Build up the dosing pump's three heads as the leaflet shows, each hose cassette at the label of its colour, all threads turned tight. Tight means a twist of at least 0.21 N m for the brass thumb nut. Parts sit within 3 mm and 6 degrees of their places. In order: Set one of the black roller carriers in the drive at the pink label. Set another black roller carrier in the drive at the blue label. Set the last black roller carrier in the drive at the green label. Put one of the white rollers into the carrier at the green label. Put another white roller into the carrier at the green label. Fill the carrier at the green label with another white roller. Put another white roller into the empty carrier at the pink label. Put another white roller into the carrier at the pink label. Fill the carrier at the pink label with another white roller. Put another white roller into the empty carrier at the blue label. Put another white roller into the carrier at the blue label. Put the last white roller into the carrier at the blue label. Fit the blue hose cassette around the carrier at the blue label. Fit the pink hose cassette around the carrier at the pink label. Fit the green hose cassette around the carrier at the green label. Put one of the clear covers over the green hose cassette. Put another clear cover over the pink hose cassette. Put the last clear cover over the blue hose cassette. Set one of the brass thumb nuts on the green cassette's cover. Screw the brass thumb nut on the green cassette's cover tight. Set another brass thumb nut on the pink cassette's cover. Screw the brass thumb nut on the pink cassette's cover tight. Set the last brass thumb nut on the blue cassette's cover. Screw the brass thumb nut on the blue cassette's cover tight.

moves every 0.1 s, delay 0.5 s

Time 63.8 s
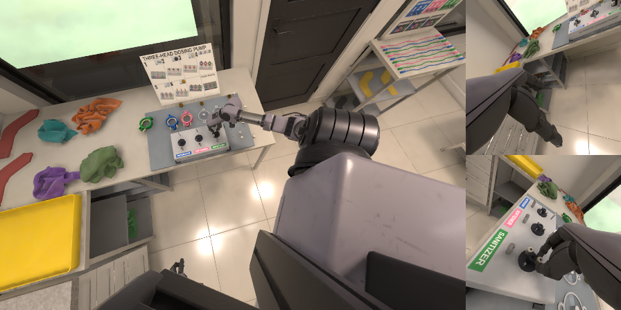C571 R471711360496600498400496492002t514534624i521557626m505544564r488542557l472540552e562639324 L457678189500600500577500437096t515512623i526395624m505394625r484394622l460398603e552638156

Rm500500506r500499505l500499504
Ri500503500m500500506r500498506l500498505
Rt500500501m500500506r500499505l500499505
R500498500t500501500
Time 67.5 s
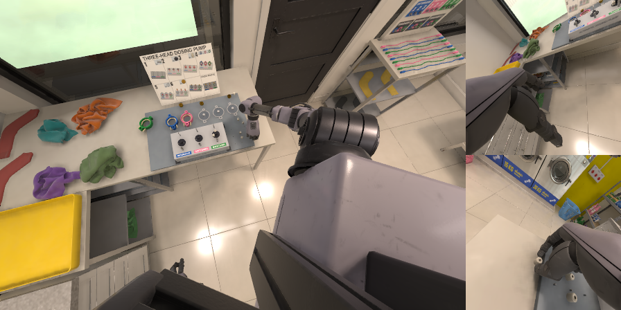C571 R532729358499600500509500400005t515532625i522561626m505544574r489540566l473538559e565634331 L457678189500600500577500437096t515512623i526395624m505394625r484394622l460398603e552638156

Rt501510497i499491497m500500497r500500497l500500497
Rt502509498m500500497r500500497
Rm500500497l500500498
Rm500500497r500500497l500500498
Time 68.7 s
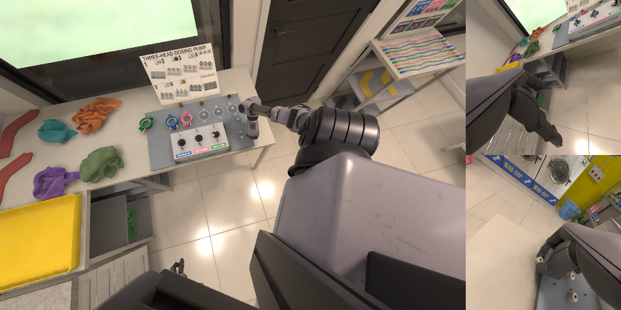C571 R531729358500600500508500400001t514535625i521557626m505544566r488541559l473538554e565634331 L457678189500600500577500437096t515512623i526395624m505394625r484394622l460398603e552638156

R458485497499520500500
R454484497500521500500
R456484496500520501500
R456483496500519501500
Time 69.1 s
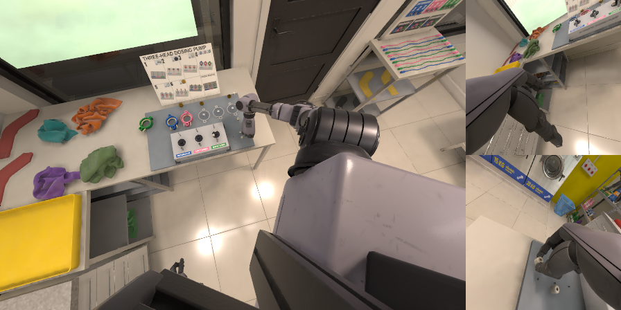C571 R523722358500600500498500400001t514534625i521557626m505545564r488542557l472539552e567632333 L457678189500600500577500437096t515512623i526395624m505394625r484394622l460398603e552638156

R456484497500520500500
R459485497500520500500
R463486497500520501500
R472490498500517501500
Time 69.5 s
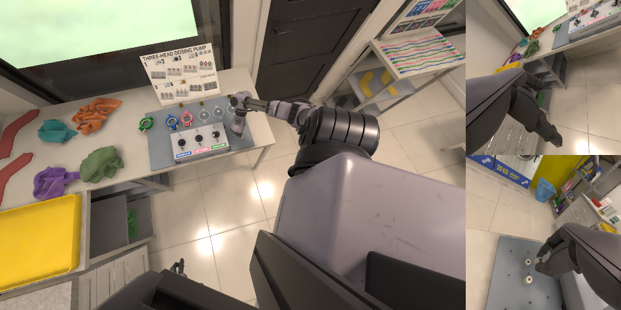C571 R507716357501600500470500405001t514534625i521557626m505545564r488542557l472539552e564631334 L457678189500600500577500437096t515512623i526395624m505394625r484394622l460398603e553638156

R478493498500513500500
R481497499500507500500
R483499499
R489500499
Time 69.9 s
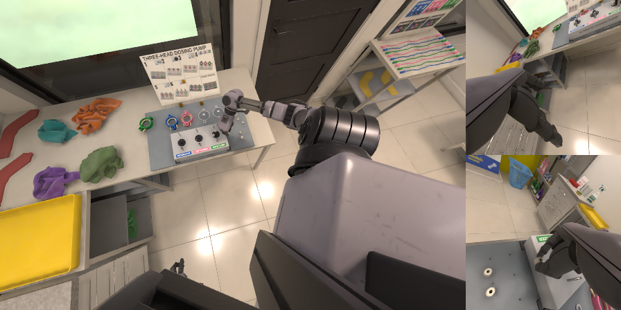C571 R488709355500600500444500417001t514534625i521557626m505545564r488542557l472539552e560633333 L457678189500600500577500437096t515512623i526395624m505394625r484394622l460398603e552638156

hold
hold
hold
hold
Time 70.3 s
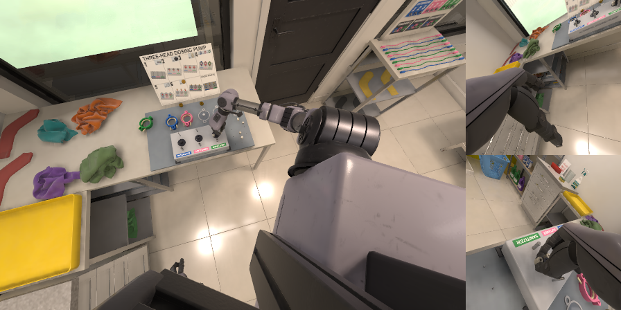C571 R478706355500600500430500429001t514534625i521557626m505545564r488542557l472539552e557635332 L457678189500600500577500437096t515512623i526395624m505394625r484394622l460398603e552638156

R500501500500500501500
R501502500499501501500
R501503500499501502500
R501504501499500502500
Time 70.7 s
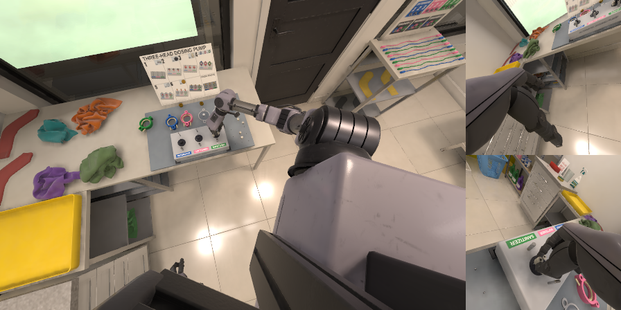C571 R475706354500600500429500429001t514534625i521557626m505545564r488542557l472539552e555636331 L457678189500600500577500437096t515512623i526395624m505394625r484394622l460398603e552638156

R500507501
R500510501t502507498i499494498
R499510500t501502499i500498499
R500508500t500499500i500501500
hold
